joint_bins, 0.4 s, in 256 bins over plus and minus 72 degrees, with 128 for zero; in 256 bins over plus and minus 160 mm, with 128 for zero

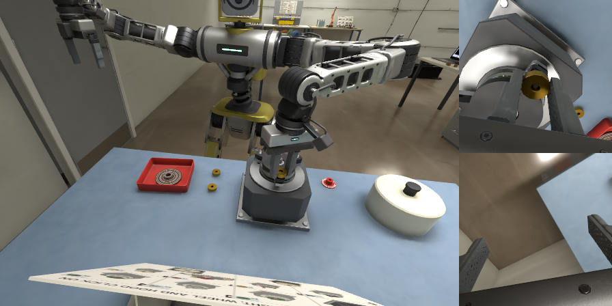R joints 131 80 -103 102 -76 115 -151, 351 -421 332, 0 0 -100, 7 100 0, 110. L joints 101 54 -103 99 96 -85 -99, 456 267 168, -1 0 -100, 60 -80 0, 28. Torso joints 396. Base. Camera 875 290 498, -77 -29 -57, -37 93 2

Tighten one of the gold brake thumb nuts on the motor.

128 128 128 128 128 128 128 255 126 128 131 128 127 127 41 98 128 128 128 128
